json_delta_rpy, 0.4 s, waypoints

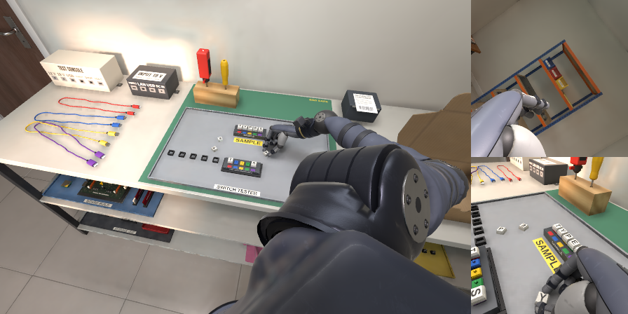R 336 -555 869, 18 52 -84, 94 -33 0, 5, tips 16 30 125, 16 57 126, 7 44 74, -10 40 66, -22 39 59. L 579 297 1396, 96 -24 13, -24 -97 -3, 96, tips 15 12 123, 21 -106 124, 4 -106 125, -13 -107 122, -28 -104 102. Base. Head -52 50. Camera 96 -60 1480, 39 -50 -77, -79 -61 0

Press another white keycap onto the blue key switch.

{"right": {"position": {"x": 4.7, "y": 11.4, "z": 34.3}, "rotation": {"roll": 0.0, "pitch": 0.0, "yaw": -1.1}, "grip": 0.00, "thumb": {"thumb_x": -0.2, "thumb_y": 5.8, "thumb_z": -2.5}, "index": {"index_x": 1.0, "index_y": -3.9, "index_z": -2.3}, "middle": {"middle_x": 0.0, "middle_y": 0.1, "middle_z": -5.3}, "ring": {"ring_x": 0.0, "ring_y": 0.0, "ring_z": -4.7}, "little": {"little_x": 1.2, "little_y": 0.0, "little_z": -3.4}}, "left": {"position": {"x": 1.0, "y": -0.8, "z": -0.1}}, "base": {"forward": 0.2, "left": 0.0, "turn_left": 0.0}}
